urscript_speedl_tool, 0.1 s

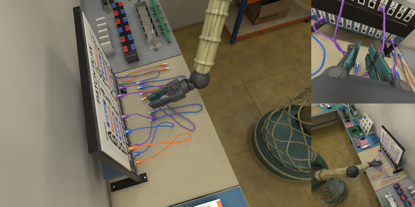R -108 823 440, -91 35 -24, -25 0 97, 25. Base. Camera 1757, -10 88 46, 99 12 0

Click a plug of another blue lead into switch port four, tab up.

speedl(in_tool([-0.119, 0.024, 0.052, 0.00, 0.00, 0.00]), a=5)
rq_move(198)
set_base([0.000, 0.000, 0.00])
